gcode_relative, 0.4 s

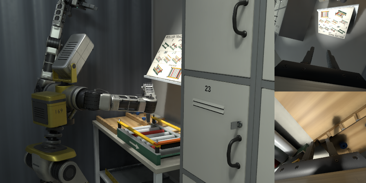R 525 -200 60, -1 0 -100, 74 67 0, 38. L 312 44 757, 40 -87 -28, 88 45 -13, 41. Camera -964 -1358 551, 76 63 -16, 64 -77 -1

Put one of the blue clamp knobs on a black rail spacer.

T1 G91 G1 X72.7 Y19.4 Z-3.5 A0.0 B-0.2 C8.1 S37.6
